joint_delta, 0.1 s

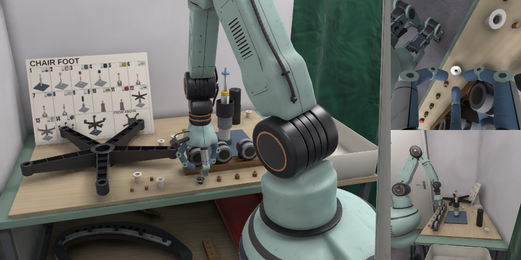R joints 72 18 138 25 23 -4, 68 -311 55, 0 0 -100, -2 -100 0, 32, tips 0 -24 132, 21 12 132, -21 12 133. Torso joints 216. Base. Camera 294 576 581, -21 -89 -40, -97 24 -2

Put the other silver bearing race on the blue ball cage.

R497522501525479477501t500501500i500500500m500500500 B500500500
